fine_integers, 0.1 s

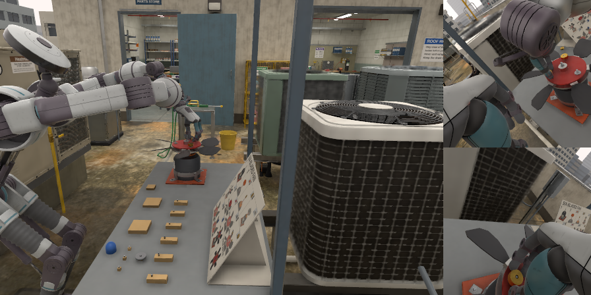R 757 188 214, 0 0 -100, 66 -75 0, 24, tips 18 38 152, 35 82 154, 8 83 155. L 637 413 330, 1 0 -100, -89 46 0, 27, tips 21 -35 153, 34 -81 155, 9 -82 155. Base. Camera 752 -1294 637, 10 94 -31, 99 -10 2
75725,18809,21380,29411,11030,51,2373,1829,3817,15191,3508,8157,15428,796,8302,15451,63749,41323,32967,-16358,26750,-14,2654,2133,-3467,15290,3384,-8120,15461,912,-8204,15480,0,0,0

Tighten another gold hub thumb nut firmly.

75508,18014,24213,29388,11095,56,2317,1842,3792,15196,3497,7946,15364,779,8293,15457,63741,41323,32965,-16358,26749,-16,2648,2154,-3496,15305,3335,-8144,15463,909,-8198,15484,-2,-10,0
